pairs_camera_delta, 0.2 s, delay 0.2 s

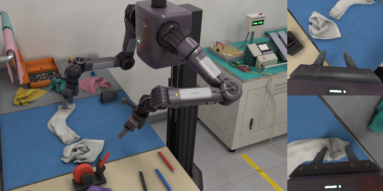R -428 48 1791, -28 83 49, 22 -45 87, 64. L -88 160 1421, -53 61 59, 35 -47 81, 59. Base. Camera 1744, -1 -86 -50

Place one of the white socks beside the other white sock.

R: position x=+1 y=+8 z=+5 rotation rx=-0.2 ry=-0.1 rz=+0.0 | L: position x=+0 y=+0 z=+0
